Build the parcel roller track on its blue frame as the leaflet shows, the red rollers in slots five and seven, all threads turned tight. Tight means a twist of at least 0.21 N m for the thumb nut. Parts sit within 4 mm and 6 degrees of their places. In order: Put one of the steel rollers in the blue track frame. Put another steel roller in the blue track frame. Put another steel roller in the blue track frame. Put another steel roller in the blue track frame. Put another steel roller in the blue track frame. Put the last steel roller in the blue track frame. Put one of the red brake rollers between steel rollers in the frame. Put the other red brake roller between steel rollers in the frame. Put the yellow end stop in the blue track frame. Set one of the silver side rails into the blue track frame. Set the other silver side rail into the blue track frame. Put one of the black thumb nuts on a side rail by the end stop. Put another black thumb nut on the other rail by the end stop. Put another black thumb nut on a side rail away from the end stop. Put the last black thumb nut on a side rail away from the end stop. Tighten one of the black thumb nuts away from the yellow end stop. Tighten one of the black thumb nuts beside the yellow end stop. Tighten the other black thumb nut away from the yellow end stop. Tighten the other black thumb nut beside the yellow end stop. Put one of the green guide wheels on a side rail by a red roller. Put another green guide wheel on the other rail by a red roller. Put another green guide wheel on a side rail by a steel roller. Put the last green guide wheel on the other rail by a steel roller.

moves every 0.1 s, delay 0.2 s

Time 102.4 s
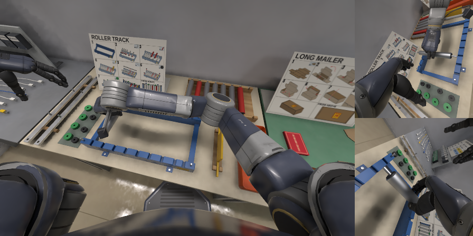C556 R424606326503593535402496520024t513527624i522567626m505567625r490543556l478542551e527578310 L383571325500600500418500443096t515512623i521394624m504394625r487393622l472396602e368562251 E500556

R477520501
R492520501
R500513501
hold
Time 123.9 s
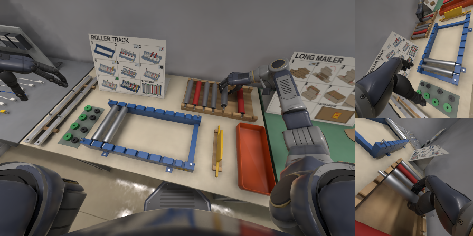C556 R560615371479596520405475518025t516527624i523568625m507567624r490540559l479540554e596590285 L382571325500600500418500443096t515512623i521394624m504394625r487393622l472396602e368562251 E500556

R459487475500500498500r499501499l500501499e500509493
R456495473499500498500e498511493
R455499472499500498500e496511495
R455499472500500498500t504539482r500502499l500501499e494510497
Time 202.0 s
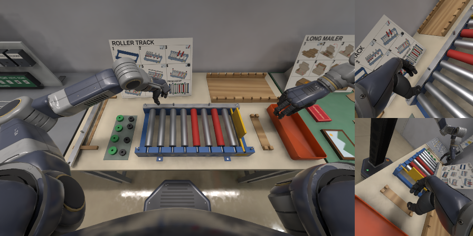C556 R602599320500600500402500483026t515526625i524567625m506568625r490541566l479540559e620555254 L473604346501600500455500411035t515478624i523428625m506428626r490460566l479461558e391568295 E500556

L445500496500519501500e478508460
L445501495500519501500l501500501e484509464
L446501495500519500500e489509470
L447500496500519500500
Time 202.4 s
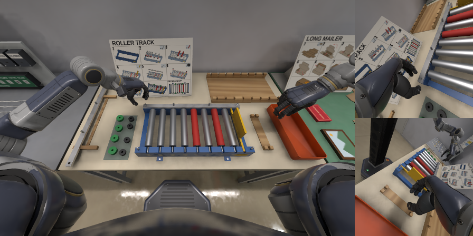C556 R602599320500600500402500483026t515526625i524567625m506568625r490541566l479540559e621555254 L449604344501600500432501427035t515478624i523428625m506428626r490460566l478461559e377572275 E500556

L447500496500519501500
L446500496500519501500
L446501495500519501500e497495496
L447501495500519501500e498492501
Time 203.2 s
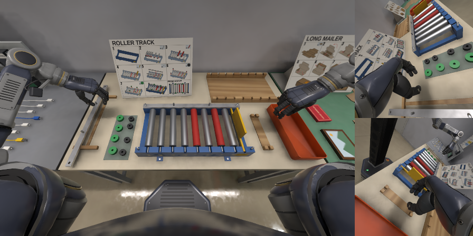C556 R603599320500600500402500483026t515526625i524567625m506568625r490541566l479540559e621555254 L401605341501600500403501475035t515478624i523428625m506428626r490460566l479461560e372573264 E500556

L463525497500514501500e506498515
L476536497500509502500e505505512
L488535498
L496525499500502501500
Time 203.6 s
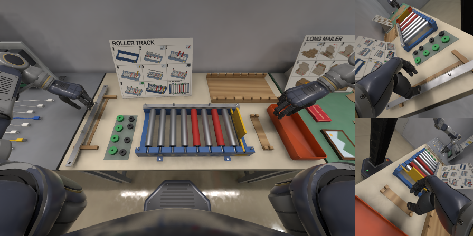C556 R603599320500600500402500482026t515526625i524567625m506568625r490541566l479540559e621555254 L383613340501600501400501497035t515478624i523428625m506428626r490460566l479461560e374570269 E500556

R500499499 L500513499
hold
hold
hold
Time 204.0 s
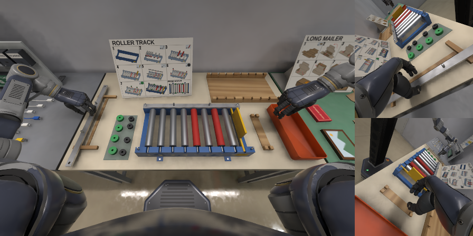C556 R602599320500600500402500482026t515526625i524567625m506568625r490541566l479540559e621555254 L381622339500600500400500500035t515478624i523428625m506428626r490460566l479461560e375573271 E500556

L500508500
L500516501500499500500
L500517500
L500513499
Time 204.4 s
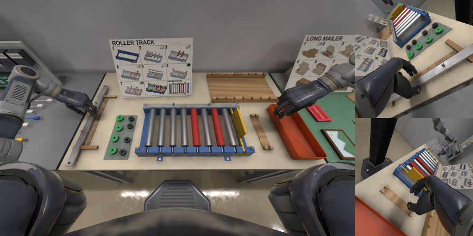C556 R602599320500600500402500482026t515526625i524567625m506568625r490541566l479540559e621555254 L381625340500600500400500500035t515478624i523428625m506428626r490460566l479461560e375574271 E500556

L500507499
hold
L500500499
hold
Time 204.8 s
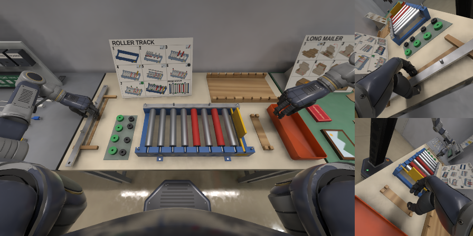C556 R602599320500600500402500483026t515526625i524567625m506568625r490541566l479540559e621555254 L381630340500600500400500499035t515478624i523428625m506428626r490460566l479461560e376577272 E500556

Lt500497501i500504500m500505500
Lt500496501i500505500
Lt500496500i500505500m500505500
Lt500494500i500505500m500506500
Lt500494500i500505500m500505500
Lt500495500i500501500m500501500
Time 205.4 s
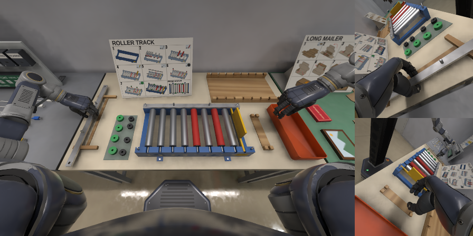C556 R602599320500600500402500482026t515526625i524567625m506568625r490541566l479540559e621555254 L381630340500600500400500499028t515475625i523433625m506432626r490460566l479461560e376577271 E500556

Lt500499499i500501499m500502499
Lt501490497i499505498m500506497r500500499l500499499
Lt502481494i499511497m500511496r500500497l500500497
Lt503475491i498513496m500513494l501500497
Lr500500497l501500497
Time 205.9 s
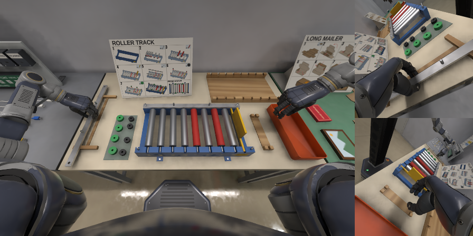C556 R602599320500600500402500482026t515526625i524567625m506568625r490541566l479540559e621555254 L381630340500600500400500499021t515471624i524435625m506435625r490460566l479461560e376577271 E500556

Li498512496m499513495r500500497l501499497
L500497499
L500485498r500500497l500500498
L501470496t502476491r500500497l500500498
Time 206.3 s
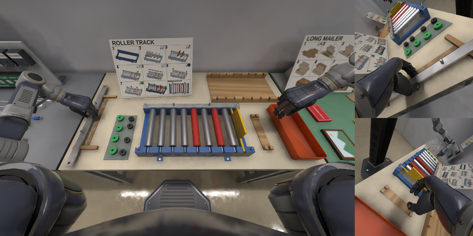C556 R602599320500600500402500482026t515526625i524567625m506568625r490541566l479540559e621555254 L381630340500600500400500499018t515470624i523436625m507436625r490460562l479461556e376577271 E500556

L501460488e491485488
L501455478m500512495r500499497l500499498e488484480
L504457467500498500500e487490469
L509463462500495500500e487491461
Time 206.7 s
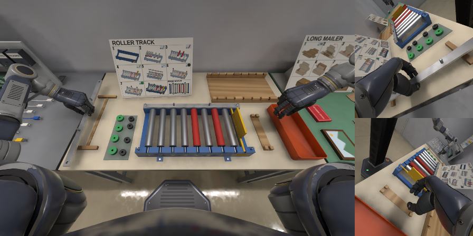C556 R602599320500600500402500482026t515526625i524567625m506568625r490541566l479540559e621555254 L381619338500600501400500499018t516470624i523436625m506437625r490460559l479460553e374573268 E500556

L519474467500490500500e490492458
L528483474499484499500r500499499l500499499e495500461
L533491482499481499500e499507467
L533496488500481499500
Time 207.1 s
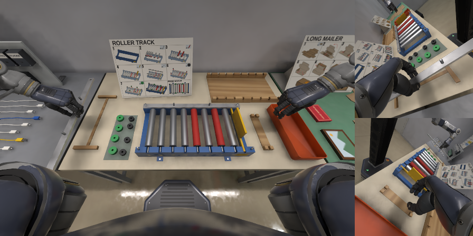C556 R603599320500600500402500482026t515526625i524567625m506568625r490541566l479540559e621555254 L385604324499600501400499491018t515470624i523436625m506437625r490459557l479460552e369569252 E500556

L532498490500482499500r499498499
L532498491500482499500
L533498492500481499500
L534499492501481499500
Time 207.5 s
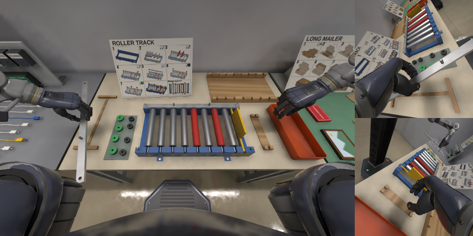C556 R602599320500600500402500483026t515526625i524567625m506568625r490541566l479540559e621555254 L399602317499600500407499464018t515470624i523436625m506437625r490458556l478459551e369573239 E500556

L535499493501481500500
L535499494500481500500
L536499494500481499500
L537498495500481499500e497494504
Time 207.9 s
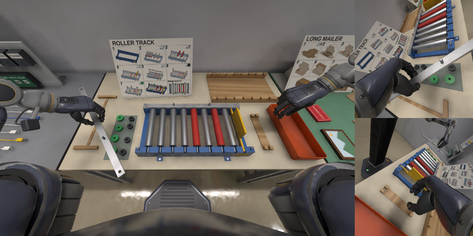C556 R602599320500600500402500482026t515526625i524567625m506568625r490541566l479540559e621555254 L414602314499600500421500439018t515470624i523436625m506437625r490457556l478459551e371576232 E500556

L539499496500482499500e495488514
L540499497500482499500
L542498498500481499500
L543498498500481499500
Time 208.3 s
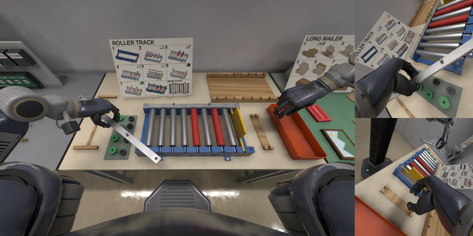C556 R602599320500600500402500482026t515526625i524567625m506568625r490541566l479540559e621555254 L431602313500600500441500419018t515470624i523436625m506437625r490457556l478459551e369574234 E500556

L543499497500481499500
L543499495500481499500
L542499490500481499500
L542499485500481499500e546469590
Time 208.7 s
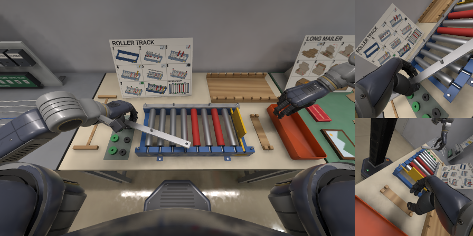C556 R602599320500600500402500482026t515526625i524567625m506568625r490541566l479540559e621555254 L450602312500600500466500406018t515470624i523436625m506437625r490457556l478459551e369568257 E500556

Re500502501 L543498481500484499500e562450584
L545498477500489500500e579446572
L548498477500493500500e587451555
L551499480500495499500e588461537
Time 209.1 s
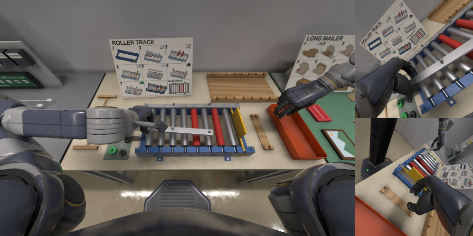C556 R602599320500600500402500482026t515526625i524567625m506568625r490541566l479540559e621555254 L468602306501600500492500400018t515470624i523436625m506437625r490457556l478459551e389554295 E500556

L552499482e583467520
L551499483e573480510
L549500484e565496504
L545502485e557505500
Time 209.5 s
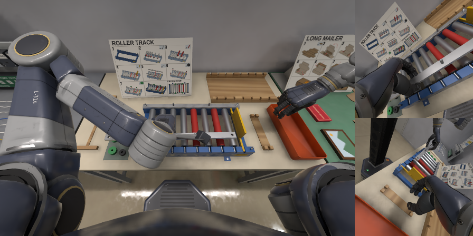C556 R602599320500600500402500482026t515526625i524567625m506568625r490541566l479540559e620555254 L490602297501600501500501400018t515470624i523436625m506437625r490457556l478459551e427536313 E500556

L531509489e539509499
L515516494t500476491i499512496e522511499
L504513498
L500504499
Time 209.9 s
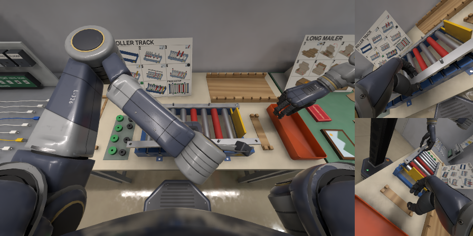C556 R602599320500600500402500482026t515526625i524567625m506568625r490541566l479540559e620555254 L509604292501600500500500400018t515470624i523436625m506437625r490457556l478459551e452536314 E500556

hold
hold
hold
L499500499500499500500
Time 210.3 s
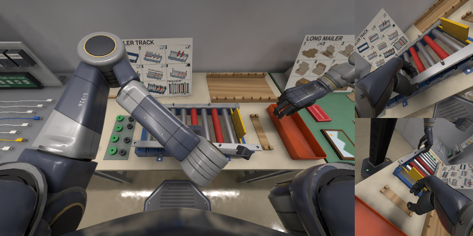C556 R602599320500600500402500482026t515526625i524567625m506568625r490541566l479540559e620555254 L511608291501600500500500400018t514470624i524437625m507436626r490457556l478459551e454538314 E500556

L499503499
L499504499500499500500t503476492i499511497m499514494
L500504500500498499500
L500504499
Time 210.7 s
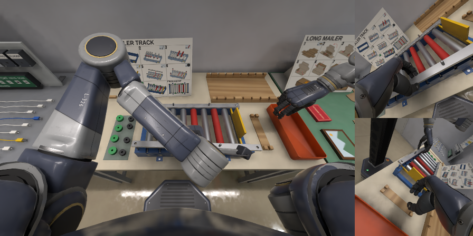C556 R602599320500600500402500483026t515526625i524567625m506568625r490541566l479540559e620555254 L511609291501600500501500400018t514470624i524437625m507436626r490457556l478459551e455539314 E500556

L499504499
L499504499
L499504499
L499504499
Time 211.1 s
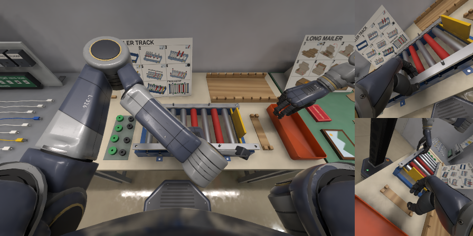C556 R602599320500600500402500483026t515526625i524567625m506568625r490541566l479540559e620555254 L511611292502600500503500400018t514470624i524437625m506436626r490457556l478459551e455541314 E500556

L499504499
L499506499t503475490m499513494
L499499500500500500500
L499498499
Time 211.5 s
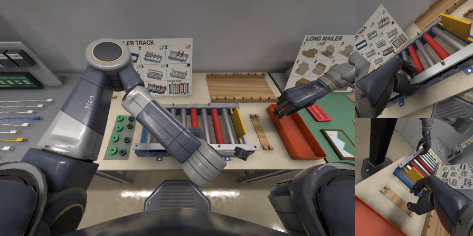C556 R602599320500600500402500482026t515526625i524567625m506568625r490541566l479540559e620555254 L511613292502600500503500400018t514470624i524437625m506437625r490457556l478459551e456542315 E500556

hold
Lt504476491i498511496
hold
hold
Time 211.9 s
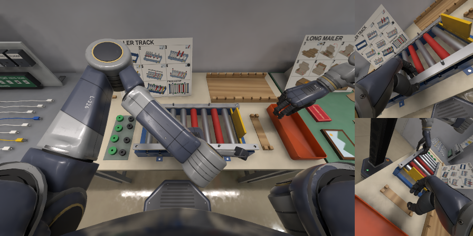C556 R602599320500600500402500482026t515526625i524567625m506568625r490541566l479540559e620555254 L511612292502600500503500400018t514470624i524437625m506436625r490457556l478459551e455542314 E500556

hold
L499500499
L499502499
L499503499
L499503499
